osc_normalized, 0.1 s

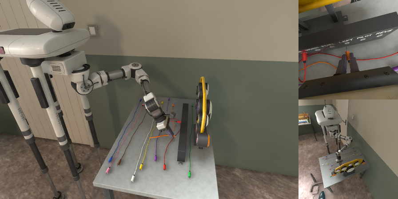R 789 -50 806, 50 0 -87, 0 -100 0, 11. Base. Camera 859 -855 1517, -20 84 -50, 98 22 -3

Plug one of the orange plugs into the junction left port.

[0.020, -0.006, 0.000, 0.000, 0.000, 0.000, 1.00, 0.000, 0.000, 0.000]
